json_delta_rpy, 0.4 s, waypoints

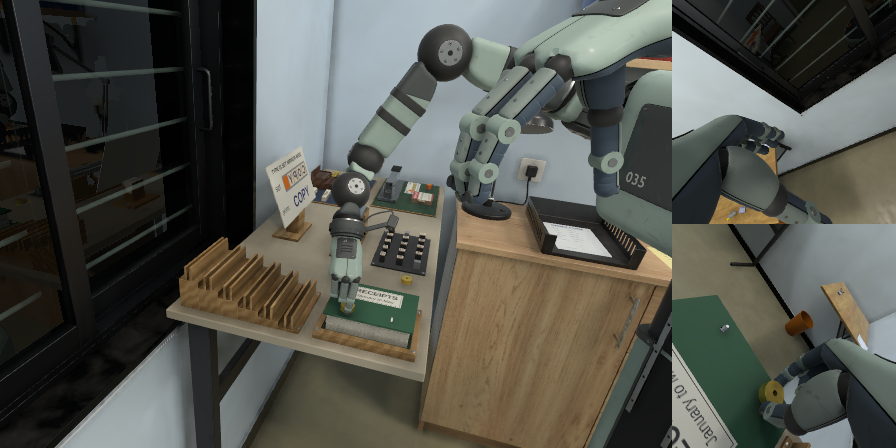R 510 -142 888, 0 1 -100, 21 98 0, 9, tips 11 24 104, 13 55 105, 6 37 56, -8 34 50. L 493 242 1244, 0 0 -100, -100 0 0, 81, tips 13 10 103, 18 -89 104, 3 -89 105, -11 -90 102. Base. Camera 661 471 1315, -17 -90 -40, -98 15 8

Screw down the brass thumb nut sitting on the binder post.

{"right": {"position": {"x": -0.8, "y": 0.4, "z": 0.2}, "rotation": {"roll": -0.3, "pitch": 0.2, "yaw": -52.5}, "grip": 0.00, "thumb": {"thumb_x": 3.5, "thumb_y": 12.8, "thumb_z": -3.9}, "index": {"index_x": 1.6, "index_y": -12.3, "index_z": -3.8}, "middle": {"middle_x": 0.0, "middle_y": 0.5, "middle_z": -2.6}, "ring": {"ring_x": 0.0, "ring_y": 0.5, "ring_z": -2.0}}, "left": {"position": {"x": -0.3, "y": -0.1, "z": 0.3}, "rotation": {"roll": 0.0, "pitch": -0.1, "yaw": 0.0}}, "base": {"forward": -0.1, "left": 0.0, "turn_left": 0.0}}
